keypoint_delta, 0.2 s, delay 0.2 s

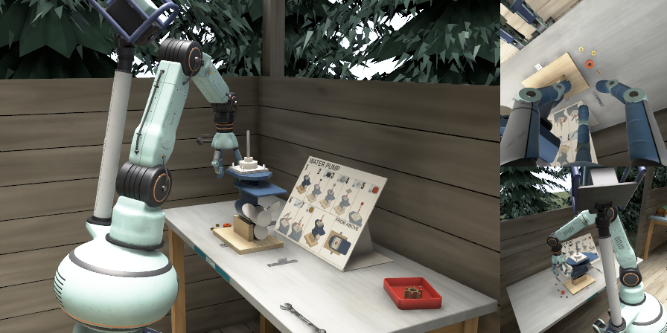R -90 383 1798, 0 100 -2, 57 1 82, 44, tips 0 -30 147, 26 15 147, -26 15 146. Base. Camera 1313, 0 20 98, 100 0 0

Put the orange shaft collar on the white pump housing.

R501620514498501500503499507i500500500m500500500 B500500500
